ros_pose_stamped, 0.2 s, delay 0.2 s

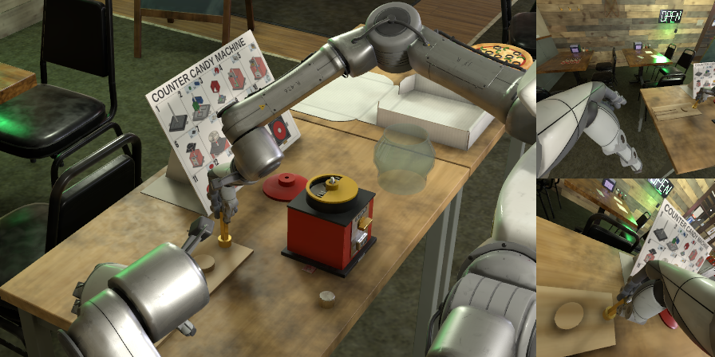R 729 -123 90, 5 -2 -100, 88 -47 5, 7, tips 17 38 134, 26 60 136, 6 63 135, -11 56 132. L 444 449 392, 8 -54 -84, -99 -14 0, 104, tips 9 10 133, 25 -112 135, 6 -113 135, -11 -113 131. Base. Camera -109 1046 1092, 45 -71 -54, -85 -53 0
right_pose: {position: {x: 0.7291, y: -0.1233, z: 0.0899}, orientation: {x: 0.858, y: 0.513, z: 0.016, w: 0.020}}
right_gripper: {position: 0.0072}
right_thumb: {thumb_x: 0.0165, thumb_y: 0.0383, thumb_z: 0.1342}
right_index: {index_x: 0.0262, index_y: 0.0599, index_z: 0.1358}
right_middle: {middle_x: 0.0062, middle_y: 0.0635, middle_z: 0.1351}
right_ring: {ring_x: -0.0109, ring_y: 0.0561, ring_z: 0.1315}
left_pose: {position: {x: 0.4435, y: 0.4494, z: 0.3918}, orientation: {x: 0.723, y: -0.629, z: 0.215, w: 0.186}}
left_gripper: {position: 0.1037}
left_thumb: {thumb_x: 0.0088, thumb_y: 0.0099, thumb_z: 0.1331}
left_index: {index_x: 0.0249, index_y: -0.1124, index_z: 0.1349}
left_middle: {middle_x: 0.0065, middle_y: -0.1126, middle_z: 0.1353}
left_ring: {ring_x: -0.0114, ring_y: -0.1133, ring_z: 0.1313}
base: {forward: 0.0000, left: 0.0000, turn_left: 0.000}

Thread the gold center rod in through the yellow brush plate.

right_pose: {position: {x: 0.7282, y: -0.1235, z: 0.1359}, orientation: {x: 0.858, y: 0.513, z: 0.017, w: 0.020}}
right_gripper: {position: 0.0000}
right_thumb: {thumb_x: 0.0175, thumb_y: 0.0563, thumb_z: 0.1282}
right_index: {index_x: 0.0233, index_y: 0.0487, index_z: 0.1318}
right_middle: {middle_x: 0.0063, middle_y: 0.0575, middle_z: 0.1323}
right_ring: {ring_x: -0.0109, ring_y: 0.0560, ring_z: 0.1315}
left_pose: {position: {x: 0.4430, y: 0.4494, z: 0.3921}, orientation: {x: 0.723, y: -0.629, z: 0.215, w: 0.186}}
left_middle: {middle_x: 0.0065, middle_y: -0.1125, middle_z: 0.1353}
base: {forward: 0.0000, left: 0.0001, turn_left: 0.000}
